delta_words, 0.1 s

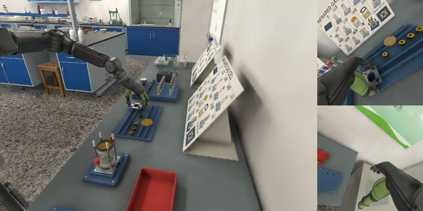R -297 44 42, 0 100 0, 90 0 -44, 96, tips 15 -12 123, 21 106 124, 4 106 125, -13 107 122, -28 104 102. L -108 443 814, 2 100 1, -98 1 19, 57, tips 15 -12 125, 24 -84 125, 7 -84 125, -10 -42 56, -22 -42 51. Base. Camera 467, 1 48 88, 100 -1 0

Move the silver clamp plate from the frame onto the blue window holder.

R right 0 tipaway 0 L right 0 open 14t500509500i500492500m500492500r500500503l500501503 B500500500
